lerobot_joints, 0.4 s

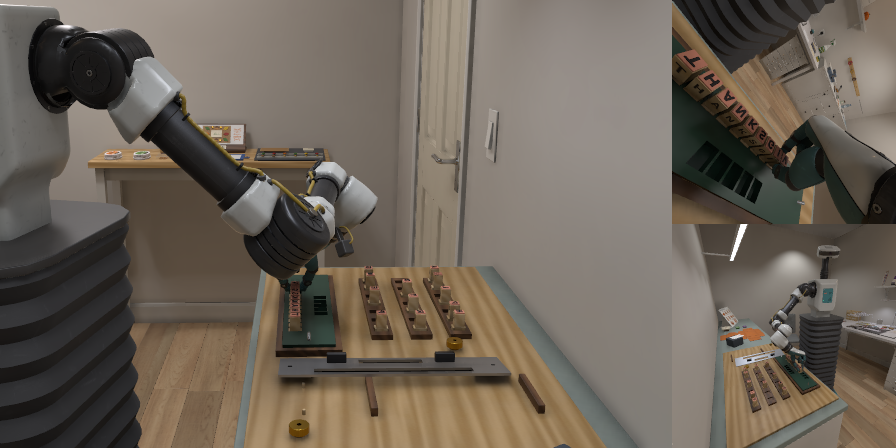R joints 4 45 96 87 -84 -107, 404 -343 52, 38 11 -92, -23 97 2, 5, tips 15 32 124, 16 60 126, 7 45 63, -10 43 56, -22 41 51. Torso joints 448. Base. Camera -928 -672 546, 95 18 -26, 18 -98 1
{"j1.pos": 3.7, "j2.pos": 44.8, "j3.pos": 95.8, "j4.pos": 86.7, "j5.pos": -83.6, "j6.pos": -106.5, "grip.pos": 6, "thumb_x.pos": 15.2, "thumb_y.pos": 32.0, "thumb_z.pos": 124.3, "index_x.pos": 15.8, "index_y.pos": 59.6, "index_z.pos": 125.8, "middle_x.pos": 6.7, "middle_y.pos": 45.1, "middle_z.pos": 63.2, "ring_x.pos": -10.1, "ring_y.pos": 43.0, "ring_z.pos": 55.8, "little_x.pos": -21.8, "little_y.pos": 41.5, "little_z.pos": 51.0, "t1.pos": 447.6, "forward.pos": 0.0, "left.pos": 0.0, "turn_left.pos": 0.0}

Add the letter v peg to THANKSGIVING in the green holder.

{"j1.pos": 3.6, "j2.pos": 44.9, "j3.pos": 95.9, "j4.pos": 86.8, "j5.pos": -83.6, "j6.pos": -106.4, "grip.pos": 10, "thumb_x.pos": 15.1, "thumb_y.pos": 28.4, "thumb_z.pos": 124.4, "index_x.pos": 15.6, "index_y.pos": 62.9, "index_z.pos": 125.9, "middle_x.pos": 6.6, "middle_y.pos": 44.8, "middle_z.pos": 63.6, "ring_x.pos": -10.2, "ring_y.pos": 43.3, "ring_z.pos": 55.6, "little_x.pos": -21.4, "little_y.pos": 41.5, "little_z.pos": 51.0, "t1.pos": 447.6, "forward.pos": 0.0, "left.pos": 0.1, "turn_left.pos": 0.0}
